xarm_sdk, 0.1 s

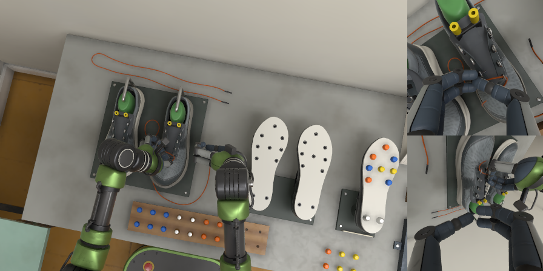R 621 -21 181, 31 64 -70, -33 76 55, 3, tips 0 -11 129, 12 10 131, -12 9 130. L 608 109 85, 44 -9 -89, -56 -80 -20, 0, tips 0 4 129, 12 -5 132, -12 -3 131. Base. Camera 489 -66 1452, 13 4 -99, 19 -98 -1
right.set_servo_cartesian([621.2, -21.2, 181.3, 141.6, 26.8, -176.3])
right.set_gripper_position(22)
right.move_thumb(0.0, -10.9, 129.4)
right.move_index(11.5, 9.9, 131.1)
right.move_middle(-11.5, 9.0, 130.4)
left.set_servo_cartesian([607.7, 109.3, 85.0, -167.5, -24.1, -40.2])
left.set_gripper_position(0)
left.move_thumb(0.0, 4.3, 129.4)
left.move_index(11.5, -4.6, 132.1)
left.move_middle(-11.5, -3.4, 131.2)
base.move(0.0, 0.0, 0.0)

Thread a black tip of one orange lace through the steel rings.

right.set_servo_cartesian([621.3, -21.3, 181.2, 141.6, 26.8, -176.3])
right.set_gripper_position(26)
right.move_index(11.5, 10.2, 130.8)
right.move_middle(-11.5, 9.1, 130.3)
left.set_servo_cartesian([607.5, 105.3, 85.4, -172.3, -29.0, -37.6])
left.move_thumb(0.0, 2.1, 128.2)
left.move_index(11.5, -1.0, 129.5)
left.move_middle(-11.5, -0.3, 129.5)
base.move(-0.1, 0.0, 0.0)
